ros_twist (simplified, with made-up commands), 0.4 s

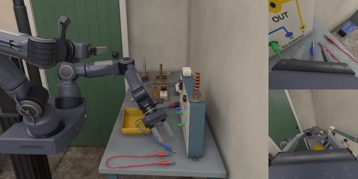R 329 -205 486, 32 94 -13, 94 -33 -12, 110. L 604 -128 59, 51 -46 -73, -67 -74 0, 60. Base. Camera 573 -1003 625, -11 93 -36, 99 9 -5

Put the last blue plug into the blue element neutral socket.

right_twist: {linear: {x: 0.000, y: 0.000, z: 0.000}, angular: {x: 0.00, y: 0.00, z: 0.00}}
right_gripper: {position: 0.110}
left_twist: {linear: {x: 0.010, y: -0.014, z: -0.047}, angular: {x: 0.00, y: 0.00, z: 0.00}}
left_gripper: {position: 0.025}
cmd_vel: {linear: {x: 0.000, y: 0.000}, angular: {z: 0.000}}
